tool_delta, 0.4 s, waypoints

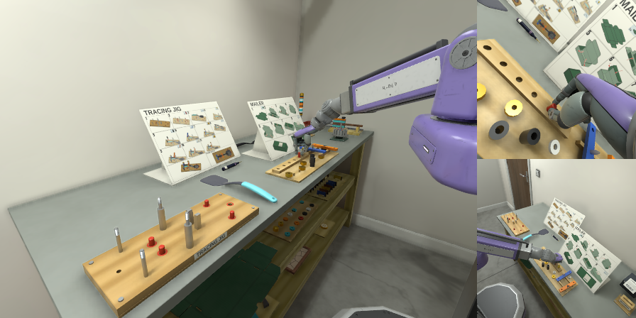R 281 314 1007, -1 100 0, -87 -1 50, 0, tips 16 39 122, 16 62 122, 6 34 81, -8 30 72, -17 31 64. Base. Camera 358, 0 32 95, 100 1 0

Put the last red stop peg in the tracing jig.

R524508456500500481500t501505498i501495499m500499494r500499495l501500499 B500500500
